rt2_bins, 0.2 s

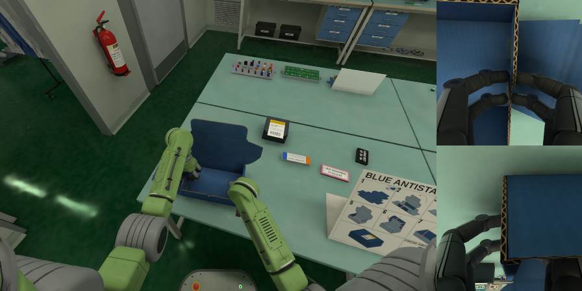R 462 -98 850, 45 -8 -89, 19 98 1, 4, tips 20 -10 131, 18 10 130, -18 10 129, -18 -11 130. L 523 133 862, 1 0 -100, 20 98 0, 4, tips 17 13 130, 18 -7 130, -18 -9 130, -18 10 130. Base. Head 0 52. Camera 108 0 1608, 62 0 -79, 0 -100 0

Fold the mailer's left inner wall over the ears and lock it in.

0 128 128 128 128 128 128 255 128 128 128 128 128 128 128 128 128 128 128 129 128 128 128 128 128 128 209 129 133 128 128 121 128 128 122 128 128 134 128 128 128 128 128 128
